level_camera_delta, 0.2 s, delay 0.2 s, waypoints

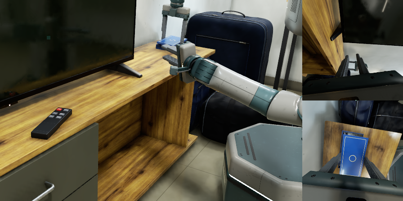R 134 408 1900, -3 100 5, 89 5 -45, 91. L 77 339 1354, -46 1 89, -19 -98 -9, 30. Base. Camera 453, 2 37 93, 100 -6 0

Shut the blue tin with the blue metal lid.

R498506513500501500490 L499501499501500500500 B500500500
